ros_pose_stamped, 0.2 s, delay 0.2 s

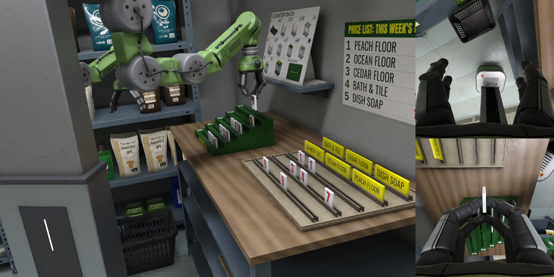R 442 -498 239, -1 1 -100, -42 91 1, 1, tips 19 -9 146, 18 8 147, -18 4 146, -18 -7 145. L 639 102 167, 0 0 -100, 0 -100 0, 126, tips 18 74 147, 18 -74 147, -18 -74 147, -18 74 147. Base. Camera -852 -596 503, 93 20 -31, 18 -98 -9
right_pose: {position: {x: 0.4425, y: -0.4984, z: 0.2395}, orientation: {x: 0.212, y: -0.977, z: -0.003, w: 0.003}}
right_gripper: {position: 0.0008}
right_thumb: {thumb_x: 0.0186, thumb_y: -0.0087, thumb_z: 0.1463}
right_index: {index_x: 0.0184, index_y: 0.0080, index_z: 0.1468}
right_middle: {middle_x: -0.0184, middle_y: 0.0045, middle_z: 0.1456}
right_ring: {ring_x: -0.0184, ring_y: -0.0065, ring_z: 0.1454}
left_pose: {position: {x: 0.6392, y: 0.1018, z: 0.1672}, orientation: {x: -1.000, y: 0.000, z: 0.000, w: 0.001}}
left_gripper: {position: 0.1261}
left_thumb: {thumb_x: 0.0184, thumb_y: 0.0740, thumb_z: 0.1466}
left_index: {index_x: 0.0184, index_y: -0.0741, index_z: 0.1465}
left_middle: {middle_x: -0.0184, middle_y: -0.0741, middle_z: 0.1465}
left_ring: {ring_x: -0.0184, ring_y: 0.0741, ring_z: 0.1465}
base: {forward: 0.0000, left: 0.0000, turn_left: 0.000}

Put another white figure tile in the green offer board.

right_pose: {position: {x: 0.5384, y: -0.4723, z: 0.2434}, orientation: {x: 0.217, y: -0.976, z: -0.004, w: 0.003}}
right_gripper: {position: 0.0000}
right_thumb: {thumb_x: 0.0186, thumb_y: 0.0019, thumb_z: 0.1417}
right_index: {index_x: 0.0184, index_y: -0.0080, index_z: 0.1396}
right_middle: {middle_x: -0.0184, middle_y: -0.0081, middle_z: 0.1390}
right_ring: {ring_x: -0.0184, ring_y: 0.0063, ring_z: 0.1392}
left_pose: {position: {x: 0.6393, y: 0.1020, z: 0.1670}, orientation: {x: -1.000, y: 0.000, z: 0.000, w: 0.001}}
base: {forward: 0.0001, left: 0.0000, turn_left: 0.000}
